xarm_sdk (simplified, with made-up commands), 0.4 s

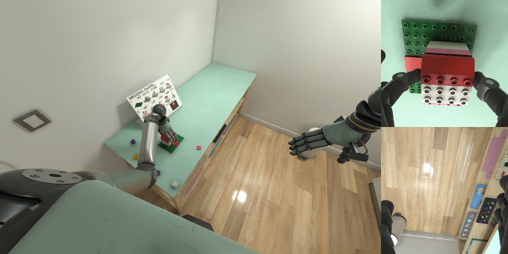R 492 -318 399, 0 0 -100, 0 100 0, 126, tips 0 -75 145, 23 74 147, 0 74 147, -23 74 147. L 570 367 90, 1 -1 -100, 23 97 -1, 57, tips 0 41 145, 23 -77 145, 0 -33 146, -23 -78 145. Base. Head 20 49. Camera 128 26 799, 62 22 -76, 34 -94 0
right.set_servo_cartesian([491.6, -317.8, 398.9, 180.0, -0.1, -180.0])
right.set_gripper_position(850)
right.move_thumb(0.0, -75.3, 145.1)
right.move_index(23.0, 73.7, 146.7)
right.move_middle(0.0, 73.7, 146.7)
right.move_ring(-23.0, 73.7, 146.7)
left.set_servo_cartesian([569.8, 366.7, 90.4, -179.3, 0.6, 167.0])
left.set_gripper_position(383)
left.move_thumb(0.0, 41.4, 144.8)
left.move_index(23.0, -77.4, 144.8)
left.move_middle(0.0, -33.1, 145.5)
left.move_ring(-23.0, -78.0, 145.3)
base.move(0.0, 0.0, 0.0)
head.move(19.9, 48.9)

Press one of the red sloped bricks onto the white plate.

right.set_servo_cartesian([491.3, -317.7, 399.3, 180.0, -0.1, -180.0])
right.move_index(23.0, 73.6, 146.8)
right.move_middle(0.0, 73.6, 146.8)
right.move_ring(-23.0, 73.6, 146.8)
left.set_servo_cartesian([569.6, 366.9, 89.5, -179.2, 0.6, 166.8])
left.set_gripper_position(386)
left.move_thumb(0.0, 42.6, 144.9)
left.move_index(23.0, -77.5, 144.8)
left.move_middle(0.0, -34.3, 145.6)
left.move_ring(-23.0, -77.9, 145.4)
base.move(0.1, 0.1, 0.0)
